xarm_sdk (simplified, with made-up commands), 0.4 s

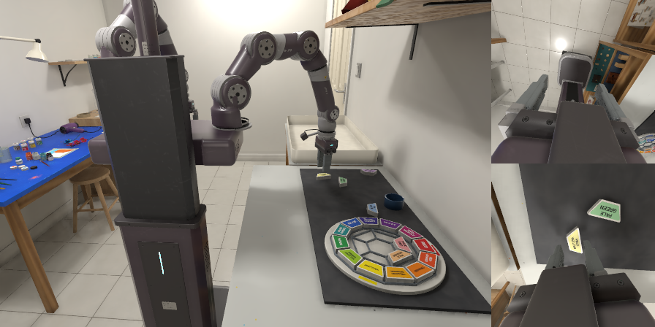R 266 -526 880, 0 1 -100, -96 -28 0, 41. L 344 71 1022, 0 0 -100, 0 -100 0, 94. Base. Camera -817 -339 1342, 92 11 -38, 11 -99 -4
right.set_servo_cartesian([265.7, -526.2, 880.4, 179.9, 0.6, -73.6])
right.set_gripper_position(368)
left.set_servo_cartesian([343.9, 70.7, 1022.4, 180.0, 0.0, 0.0])
left.set_gripper_position(850)
base.move(0.0, 0.0, 0.0)

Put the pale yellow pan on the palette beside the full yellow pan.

right.set_servo_cartesian([262.0, -524.9, 853.4, 179.9, 0.6, -73.6])
left.set_servo_cartesian([343.8, 70.6, 1022.3, 180.0, 0.0, 0.0])
base.move(-0.1, 0.0, 0.0)
